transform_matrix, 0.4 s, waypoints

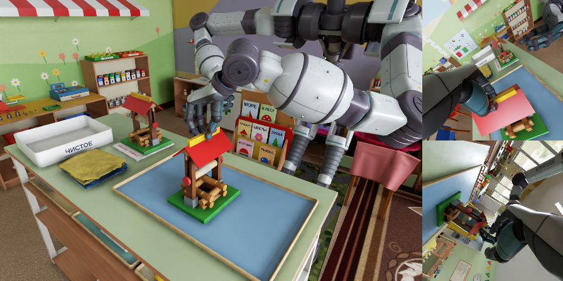R 542 -246 248, 100 4 0, -4 100 1, 39, tips 21 28 153, 30 88 154, 5 88 154. L 738 -85 249, 0 -4 -100, -10 99 -4, 6, tips 21 -44 153, 29 -69 155, 7 -71 154. Camera 1239 387 563, -67 -60 -44, -67 75 1
right matrix: -0.002 -0.039 0.999 0.542 0.010 0.999 0.039 -0.246 -1.000 0.010 -0.002 0.248; gripper: 0.039; thumb: 0.021 0.028 0.153; index: 0.030 0.088 0.154; middle: 0.005 0.088 0.154
left matrix: -0.995 -0.099 0.001 0.738 -0.099 0.994 -0.038 -0.085 0.002 -0.038 -0.999 0.249; gripper: 0.006; thumb: 0.021 -0.044 0.153; index: 0.029 -0.069 0.155; middle: 0.007 -0.071 0.154

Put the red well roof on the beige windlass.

right thumb: 0.021 0.029 0.153
left matrix: -0.995 -0.096 0.001 0.738 -0.096 0.995 -0.038 -0.086 0.002 -0.038 -0.999 0.244; gripper: 0.000; thumb: 0.021 -0.043 0.153; index: 0.029 -0.070 0.155; middle: 0.006 -0.072 0.154
